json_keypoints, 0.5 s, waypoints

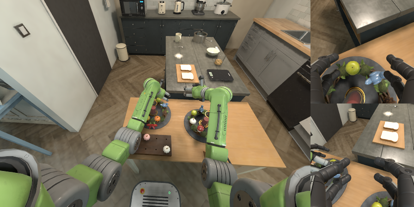R 657 -194 1087, 77 28 -58, 34 -94 0, 45, tips 18 -30 146, 18 31 146, -18 32 147, -18 -31 146. L 713 -17 960, 50 -25 -83, -45 -89 0, 91, tips 18 54 147, 18 -53 147, -18 -53 147, -18 53 147. Base. Head 3 50. Camera 111 3 1597, 63 3 -77, 5 -100 0
{"right": {"points": [565.1, -227.9, 1156.4, 645.8, -163.5, 1087.1, 668.2, -225.0, 1086.9], "thumb": [18.4, -30.4, 146.1], "index": [18.4, 31.0, 146.2], "middle": [-18.4, 31.7, 146.9], "ring": [-18.4, -31.4, 146.3]}, "left": {"points": [652.3, 13.6, 1059.5, 687.7, -66.3, 960.2, 738.1, 33.0, 960.7], "thumb": [18.4, 54.1, 146.9], "index": [18.4, -53.3, 146.8], "middle": [-18.4, -53.4, 146.8], "ring": [-18.4, 53.3, 146.6]}, "base": [0.0, 0.0, 0.000], "head": [0.050, 0.881]}

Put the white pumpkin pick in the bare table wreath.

{"right": {"points": [564.8, -228.1, 1156.5, 645.5, -163.7, 1087.1, 667.9, -225.5, 1087.0], "thumb": [18.4, -30.6, 146.2], "index": [18.4, 30.9, 146.2], "middle": [-18.4, 31.6, 147.0], "ring": [-18.4, -30.9, 146.2]}, "left": {"points": [508.3, -53.0, 1070.6, 492.3, -132.9, 965.8, 588.1, -72.6, 966.4], "thumb": [18.4, 54.8, 146.9], "index": [18.4, -54.3, 146.7], "middle": [-18.4, -54.3, 146.7], "ring": [-18.4, 54.3, 146.5]}}
